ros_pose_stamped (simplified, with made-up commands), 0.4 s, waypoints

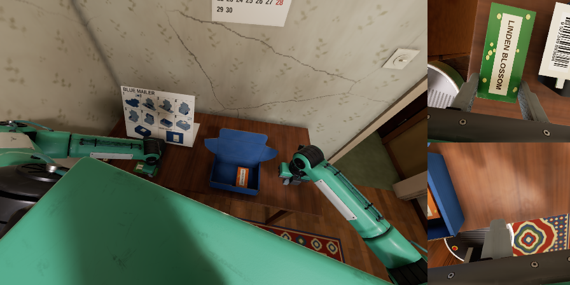R 487 -157 142, 0 -1 -100, 18 -98 1, 0. L 347 459 52, -3 24 -97, 98 19 1, 54. Base. Head 22 55. Camera 113 36 830, 54 21 -82, 37 -93 1
right_pose: {position: {x: 0.4872, y: -0.1573, z: 0.1422}, orientation: {x: 0.996, y: 0.089, z: 0.002, w: 0.003}}
right_gripper: {position: 0.0000}
left_pose: {position: {x: 0.3471, y: 0.4590, z: 0.0524}, orientation: {x: -0.630, y: -0.767, z: -0.082, w: 0.089}}
left_gripper: {position: 0.0545}
base: {forward: 0.0000, left: 0.0000, turn_left: 0.000}
head: {pan: 0.382, tilt: 0.959}

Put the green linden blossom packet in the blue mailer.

right_pose: {position: {x: 0.4869, y: -0.1575, z: 0.1421}, orientation: {x: 0.996, y: 0.094, z: 0.001, w: 0.004}}
left_pose: {position: {x: 0.3499, y: 0.3945, z: 0.1236}, orientation: {x: -0.683, y: -0.720, z: -0.087, w: 0.087}}
left_gripper: {position: 0.0501}
base: {forward: -0.0002, left: -0.0001, turn_left: 0.000}
